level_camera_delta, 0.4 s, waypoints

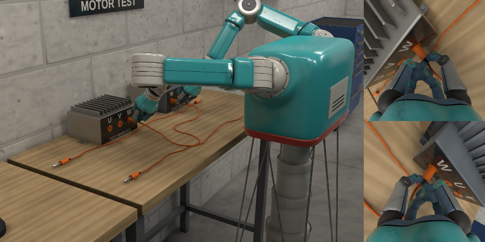R -5 549 1779, -54 78 32, 52 0 85, 1, tips 0 -12 124, -12 0 96, 0 2 118, 17 0 76. L -163 544 1525, -47 83 31, 53 -1 85, 2, tips 0 14 124, -12 0 97, 0 -1 117, 17 0 76. Base. Camera 600, 0 34 94, 100 -1 0

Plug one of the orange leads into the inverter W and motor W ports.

R501500500500500499499t500512493i494500488m500486490r500500503 L501502499500500500528t500515500i494500488m500485502r500500503 B500500500
